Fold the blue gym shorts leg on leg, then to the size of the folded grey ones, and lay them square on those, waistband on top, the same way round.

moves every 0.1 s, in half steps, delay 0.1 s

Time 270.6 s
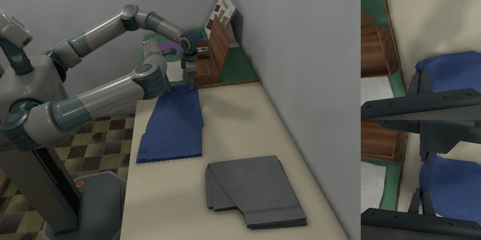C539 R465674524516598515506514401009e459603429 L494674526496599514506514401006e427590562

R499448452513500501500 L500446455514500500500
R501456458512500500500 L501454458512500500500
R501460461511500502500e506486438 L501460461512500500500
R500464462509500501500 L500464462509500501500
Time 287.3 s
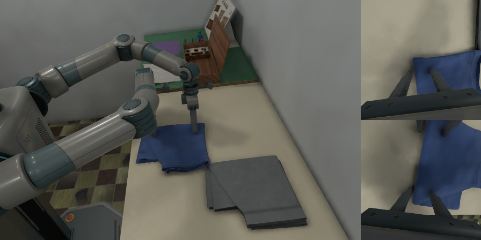C539 R447693468501598483505483402060e452614395 L494693469501598482506482402060e422612524

R499504497 L498502496
R499504497 L498502499
R499504497
R497504498 L498500499
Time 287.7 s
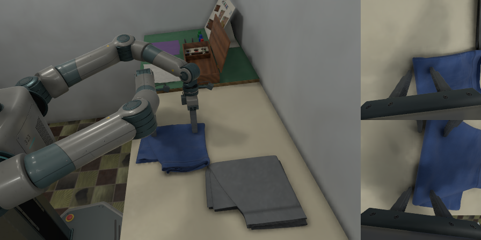C539 R447694468501598483506483402060e452614395 L494694469501598482506482402060e422612524

R497504498 L498500499
R497504498 L498502499
R499506497
L499502497
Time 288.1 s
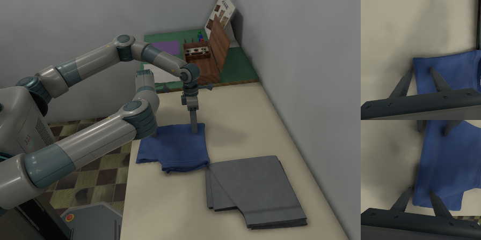C539 R447695468501599483506483402060e452615395 L494695469501598482506482402060e422612524

R499506497498500499500
R499504497 L499502497
hold
L498502499
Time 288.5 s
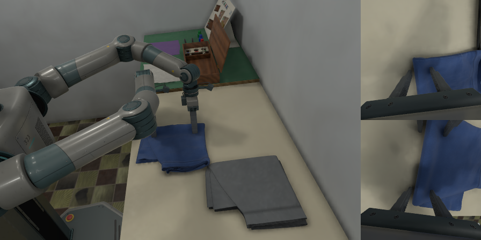C539 R447695468501598483505483402060e452615395 L494695469501598482506482402060e422613524

R499502497 L498502499
hold
L498502499
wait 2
R499502497500500500494 L499502497500500500494
R499502494 L499502494
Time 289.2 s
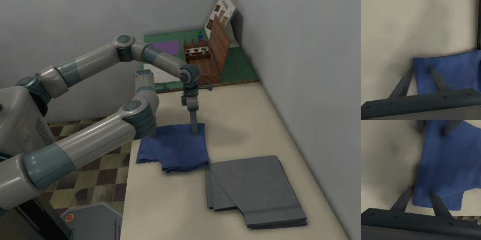C539 R447695468501598483505483402057e452615396 L494695469501598483506483402060e422613524

R500502493500500500494 L498502492500500500488
R499502490 L499500490
R500500488500500500493 L499500490500500500492
R500502488 L497500489
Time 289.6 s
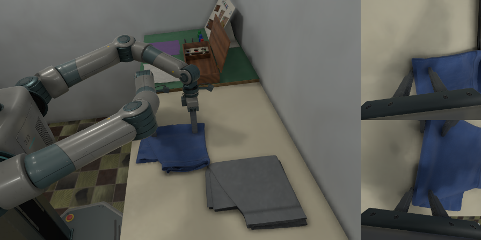C539 R447696467501598483506483402041e452615395 L494696468501598483506483402041e422613523

R500502488500500500493 L499502490500500500494
R499502490 L499502490
R499502490500500500494 L499502490500500500493
R499502490 L499502490
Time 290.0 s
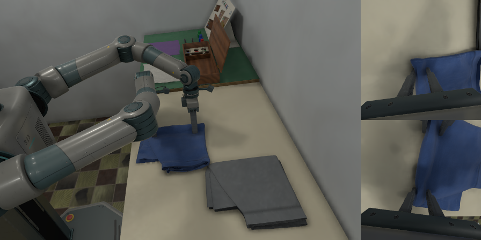C539 R447696465501598483506482402031e453615394 L494696466501598482506482402029e423613523

R499504490500500500492 L498504492502500501494
R499504490 L499504490
R501504491500500500492 L499504490500500500492
R499504490 L499504490
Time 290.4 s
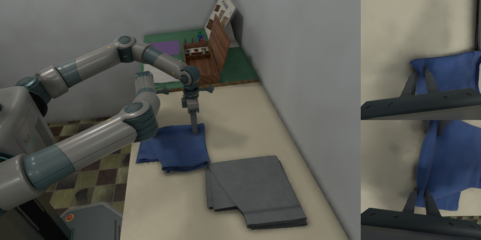C539 R447696464501598482505482402020e453615393 L494696465501599483506483402020e423613522

R500504493500500500490 L498504492500500500491
R500504493502500501490
R499504494502500501491 L497504493502502501492
hold
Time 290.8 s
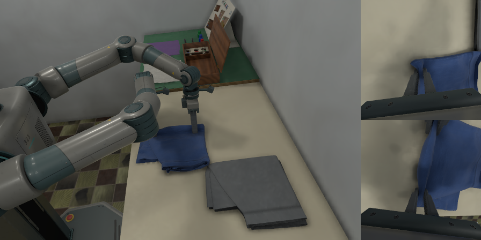C539 R447695463501598482505482402016e454615392 L494695465501598483506482402014e423613521

R499504497500500500492 L498504496500500500493
L498504496500500500493
L498504496500500500493
hold
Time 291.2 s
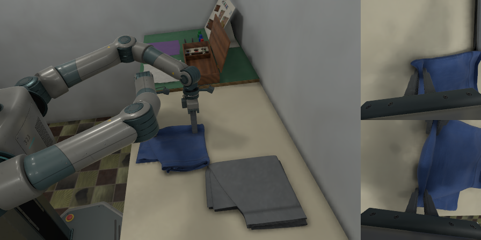C539 R447695463501598482505482402016e454615392 L494695464501598483505483402014e423613521

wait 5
R499502494 L498502496
R499494494 L498494496
R499486494503500499500 L498484496
R499476494 L499476494
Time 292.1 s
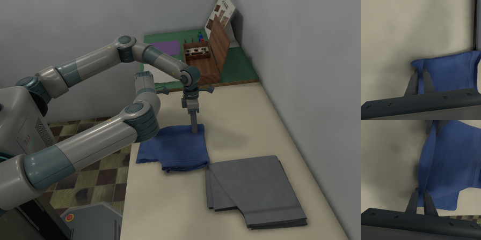C539 R447695463501598482505482402016e454614392 L494695464501599483505483402013e424613521

R500470493 L499468494
R499464490 L499462490
R498460487 L498460487
R497458482 L497458482
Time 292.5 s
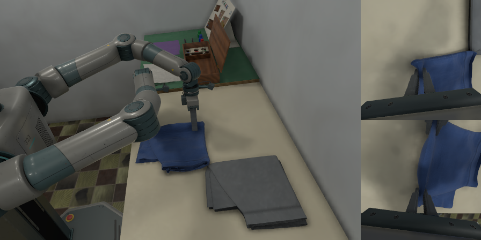C539 R448690462501599483505483402015e455612390 L494690463501598483505483402013e423610521

R499456476 L499456476
R501456468 L500454469
R502454463 L501454465
R501452461 L501452461
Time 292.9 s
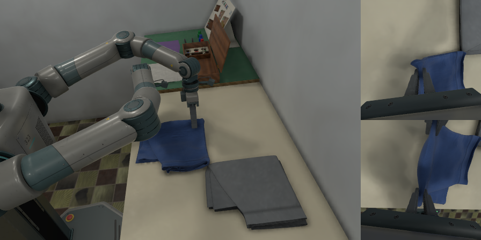C539 R448682457502599483505483402014e457606384 L494682459501599483505483402013e424605519

R499452460 L501450461
R499452457e509468463 L500450458
R500450455 L500450455
R499448452 L501448453
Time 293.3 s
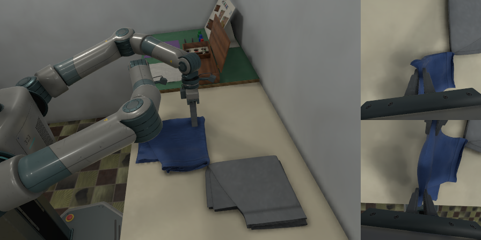C539 R448674451502599483505483402014e458602379 L495674453501599483505483402013e426602516

R501446449499500502500 L500448451
R502446447 L501446449
R502446447 L502446447
R501446446 L501446446
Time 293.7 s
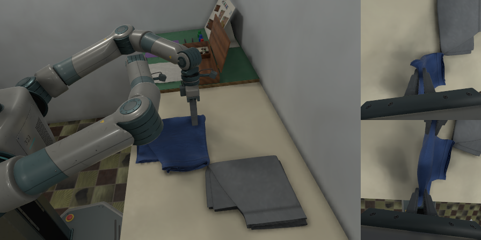C539 R449665443501599483505483402014e460596371 L495665444501599483505483402013e428597510

R500446443 L501446446
R500444443 L502442444
R502444444 L503442443e512466451
R503444443 L500444443e512468451
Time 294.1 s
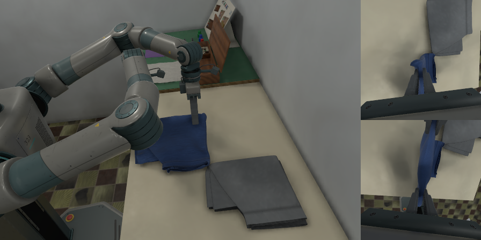C539 R449656433501599483506483402014e460591362 L496656435501599483505483402013e430592503

R501442442 L500442443
R501442442e493458444 L500444443
R501444442e482440442 L502442444
R500444443e479440442 L500444443
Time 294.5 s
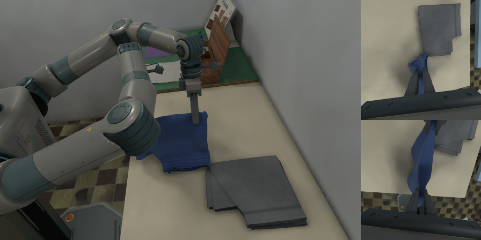C539 R450646423501599483506483402014e460584352 L496646425500599483505483402013e432586494

R500444443 L500444443
R501446442 L501446442
R502450440e483464440 L502450440
R501454437e477456439 L503454438
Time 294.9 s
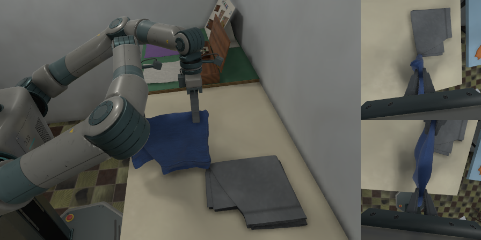C539 R450637413501599483505483402014e457575342 L497637415500599483505483402013e433582485

R501456437e475460438 L501456437
R500462436 L500462436499500497500
R500470436 L500470436
R501478434 L501478437
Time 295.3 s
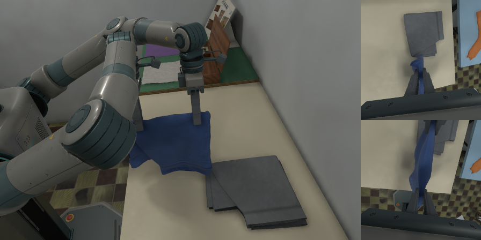C539 R451630402501599483506483402015e453568330 L497630404501599483505483402013e435578473

R501484434 L501484437
R501488437 L501488437
R500490439e483492440 L500490439
R501492442e473482441 L499490441
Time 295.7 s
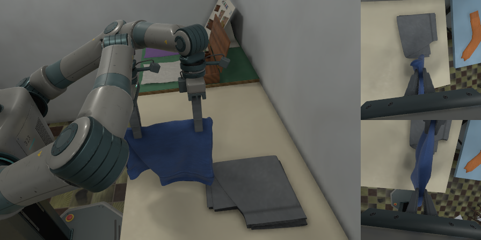C539 R452628391501599483506483402015e451568319 L498628393501599483505483402013e435577462

R500492443e474484444 L499492445
R499494448 L499494448
R500496451 L500496451
R501498453 L500498455
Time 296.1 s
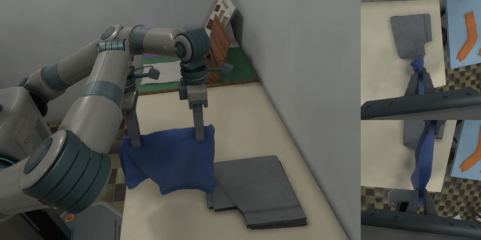C539 R452627381501599483506483402015e447566309 L499627383501599483505483402013e435578451

R500498458 L499498460
R498496461 L499496464
R498496466 L498496466
R497496470 L497496470
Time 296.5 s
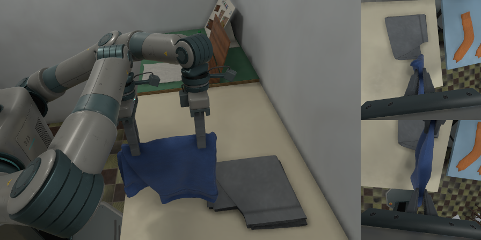C539 R452627373501599483506483402015e445568301 L499627375501599483505483402013e435579442

R499498476 L497498475
R498498485
hold
hold
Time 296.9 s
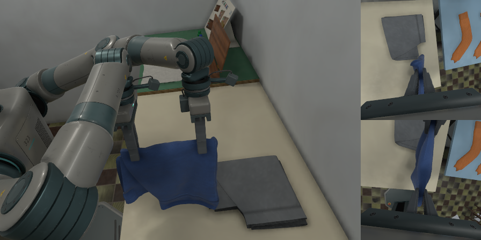C539 R453627368501599483506483402014e443569297 L499627371501599483505483402013e434580436

L496496502
hold
hold
hold
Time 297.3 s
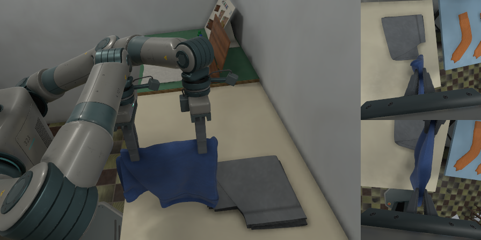C539 R453627369501599483506483402014e443569297 L499627371501599483505483402013e434580435

hold
R497496505 L497498505
L496498507
R497496505
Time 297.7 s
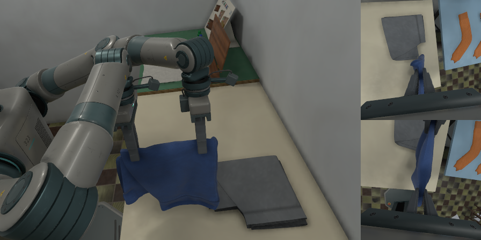C539 R453627369501599483506483402014e443569297 L499627371501599483505483402013e434580436

L494496506
hold
hold
hold
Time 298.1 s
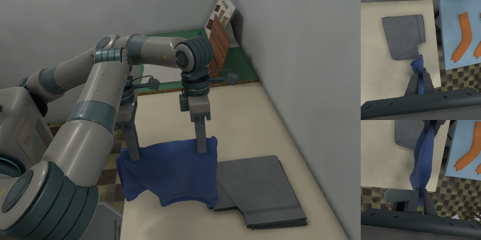C539 R453627369501599483506483402014e443569297 L499627371501599483505483402013e434580436

L496498502
R496498502
hold
hold
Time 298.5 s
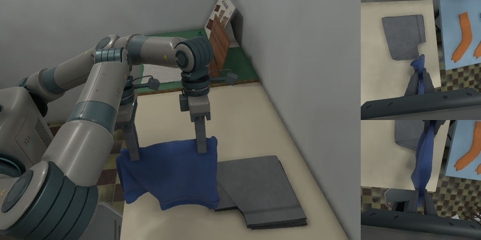C539 R453627369501599483505483402014e443569297 L499627371501599483505483402013e434580437

hold
hold
hold
hold
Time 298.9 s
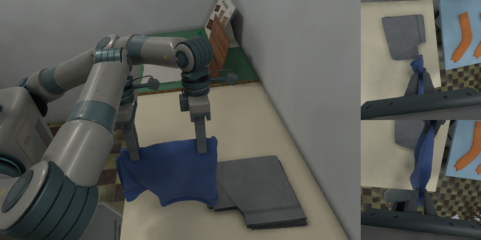C539 R453627369501599483506483402014e443569297 L499627371501599483505483402013e434580436

hold
hold
hold
hold
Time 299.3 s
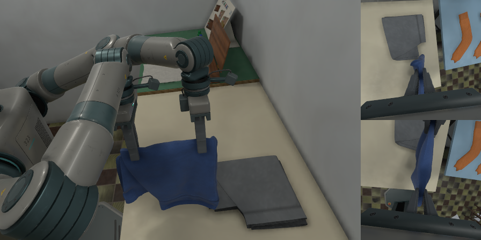C539 R453627369501599483506483402014e443569297 L499627371501599483505483402013e434580436

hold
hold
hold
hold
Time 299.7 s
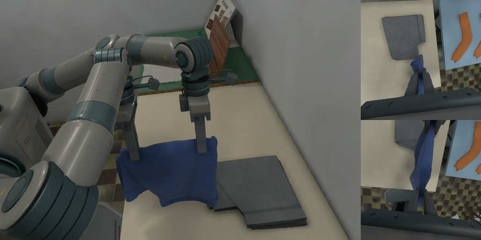C539 R453627369501599483506483402014e443569297 L499627371501599483505483402013e434580436

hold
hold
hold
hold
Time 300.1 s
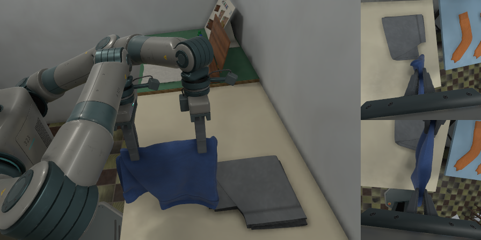C539 R453627369501599483506483402014e443569297 L499627371501599483505483402013e434580436

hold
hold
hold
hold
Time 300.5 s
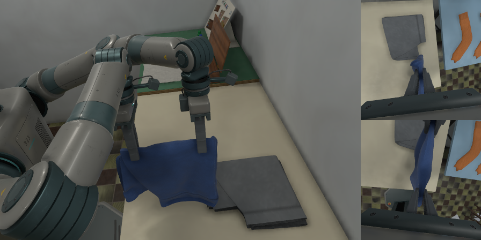C539 R453627369501599483506483402014e443569297 L499627371501599483505483402013e434580436

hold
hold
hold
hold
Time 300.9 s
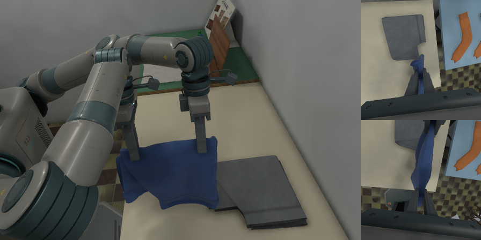C539 R453627369501599483506483402014e443569297 L499627371501599483505483402013e434580436

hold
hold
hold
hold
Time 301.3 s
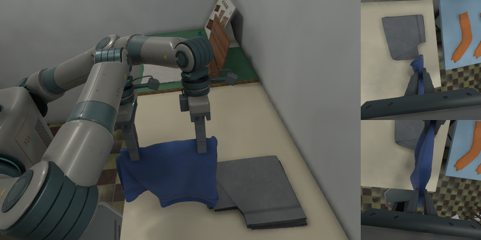C539 R453627369501599483506483402014e443569297 L499627371501599483505483402013e434580436

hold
B504497500
B513491500
R500498500 B523484500
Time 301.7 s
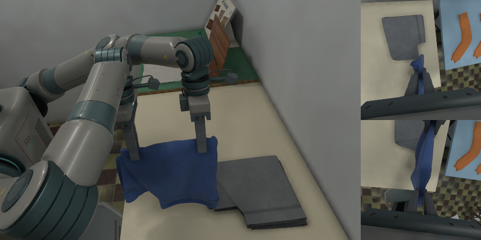C539 R453627369501599483505483402014e444569297 L500626371502598483505483402013e435580436

B533478500
B540472499
B546468499
B550466500
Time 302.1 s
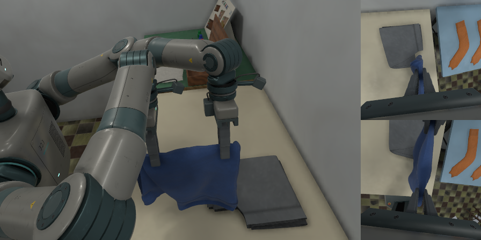C539 R470627361501599483505483402014e458569290 L517627364501598483505483402013e449580429

B552464500
B552464500
B550466500
B547469500
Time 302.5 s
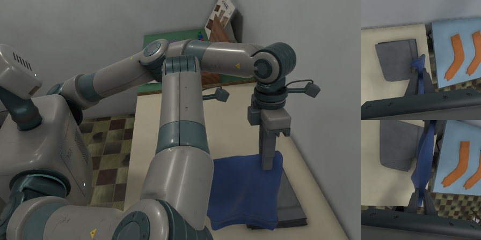C539 R495627350501599483505483402014e482569279 L542627352501599483505483402013e474580419

B541472500
B533477500
B524483499
B514490499
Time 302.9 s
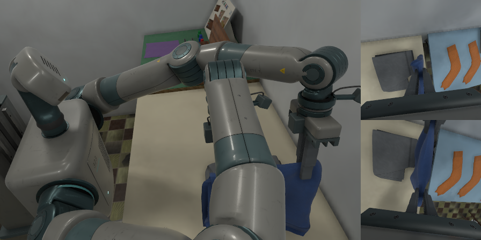C539 R515627341500599483505483402015e505569270 L561627344501599483505483402013e496579410

hold
hold
hold
hold
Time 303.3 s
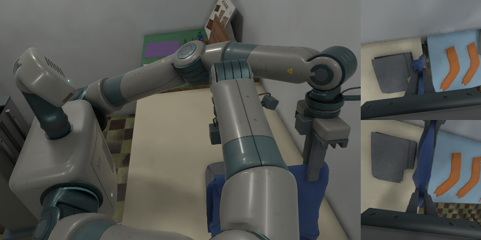C539 R515626341501599483505483402014e506569269 L561626343501598483505483402013e497579409

hold
hold
hold
hold
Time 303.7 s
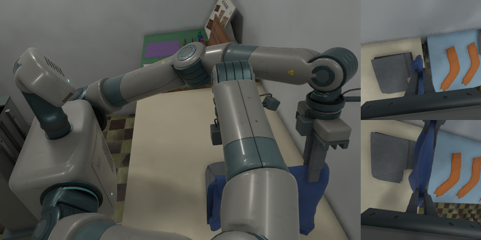C539 R516627341500599483505483402014e506569269 L562627343501599483505483402013e497580408

hold
hold
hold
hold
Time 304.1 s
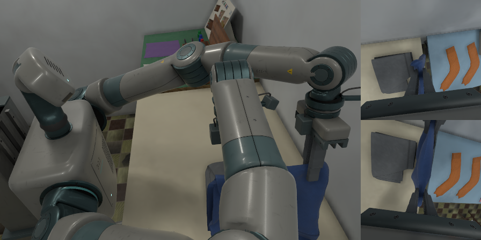C539 R515627341501599483505483402014e506569269 L562627343501599483505483402013e497580408

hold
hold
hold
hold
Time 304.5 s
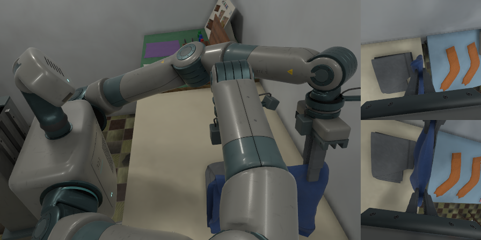C539 R515627341501599483505483402014e506569269 L562627343501599483505483402013e497580408

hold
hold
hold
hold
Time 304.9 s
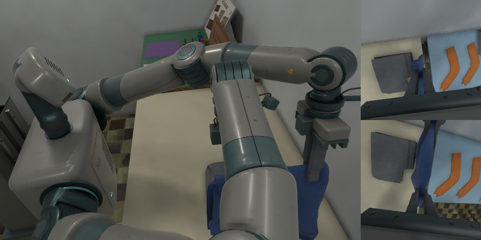C539 R515627341501599483505483402014e506569269 L562627343501599483505483402013e497580408

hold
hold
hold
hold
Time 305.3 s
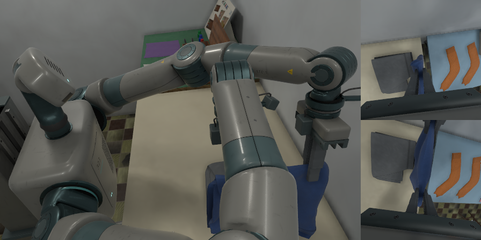C539 R515627341501599483505483402014e506569269 L562627343501599483505483402013e497580408

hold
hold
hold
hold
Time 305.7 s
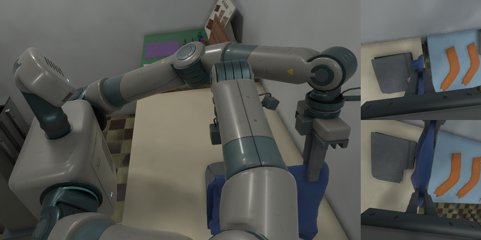C539 R515627341501599483505483402014e506569269 L562627343501599483505483402013e497580408

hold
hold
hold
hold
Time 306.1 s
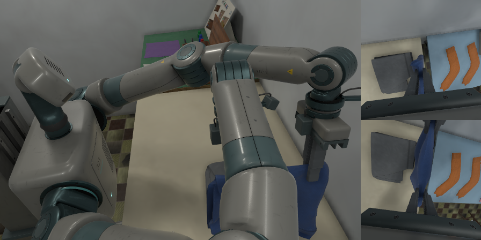C539 R515627341501599483505483402014e506569269 L562627343501599483505483402013e497580408

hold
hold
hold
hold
